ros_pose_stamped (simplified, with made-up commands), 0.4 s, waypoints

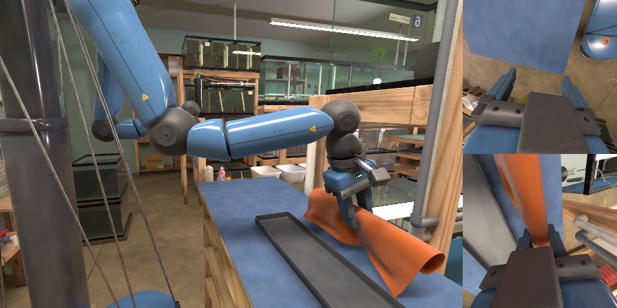R 604 -367 88, 34 0 -94, 94 -1 34, 35. L 382 206 102, 31 -3 -95, -95 8 -31, 94. Base. Camera 209 -726 314, 28 94 -19, 96 -28 0
right_pose: {position: {x: 0.6038, y: -0.3673, z: 0.0882}, orientation: {x: 0.698, y: 0.695, z: 0.122, w: 0.121}}
right_gripper: {position: 0.0347}
left_pose: {position: {x: 0.3821, y: 0.2055, z: 0.1023}, orientation: {x: -0.667, y: 0.729, z: -0.115, w: 0.105}}
left_gripper: {position: 0.0939}
base: {forward: 0.0000, left: 0.0000, turn_left: 0.000}

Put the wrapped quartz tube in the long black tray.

right_pose: {position: {x: 0.5986, y: -0.3672, z: 0.0845}, orientation: {x: 0.698, y: 0.695, z: 0.122, w: 0.121}}
right_gripper: {position: 0.0304}
left_pose: {position: {x: 0.3820, y: 0.2058, z: 0.1023}, orientation: {x: -0.667, y: 0.729, z: -0.115, w: 0.105}}
left_gripper: {position: 0.0940}
base: {forward: -0.0001, left: -0.0001, turn_left: 0.000}
